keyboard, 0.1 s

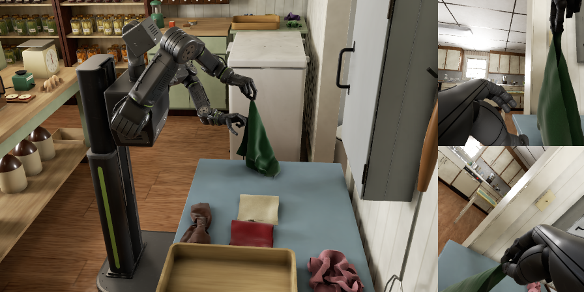R 110 618 1542, 39 90 -19, 80 -43 -41, 0, tips 13 38 102, 19 45 105, 4 44 104, -8 36 47, -19 35 43. L 73 803 1649, 46 44 -77, -81 57 -16, 42, tips 12 -12 104, 20 -66 105, 5 -66 106, -9 -34 55, -18 -33 50. Base. Camera 1675, -1 47 88, 100 3 0

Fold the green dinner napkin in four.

L> a2 f2 s1 k1 q2 j2
